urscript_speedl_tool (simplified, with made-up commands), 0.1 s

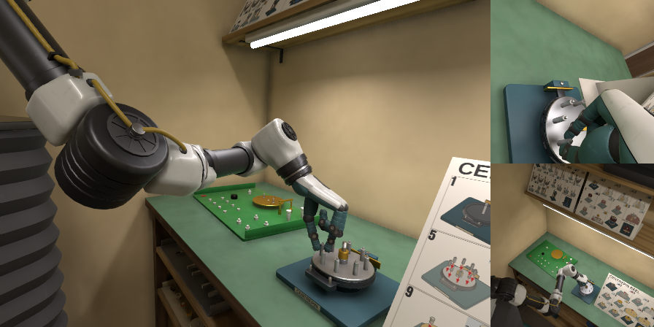R 161 249 496, -4 98 -20, 98 0 -19, 0, tips 15 36 125, 16 56 127, 6 45 65, -10 42 58, -21 41 52. Base. Camera 323, 1 19 98, 100 -4 0

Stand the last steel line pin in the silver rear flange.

speedl(in_tool([0.000, 0.001, 0.003, 0.00, 0.00, 0.00]), a=5)
rq_move(243)
set_thumb([-0.001, -0.030, -0.003])
set_index([-0.006, 0.031, -0.003])
set_middle([0.000, 0.000, 0.000])
set_ring([0.000, 0.000, 0.000])
set_little([0.000, 0.000, 0.000])
set_base([0.000, 0.000, 0.00])
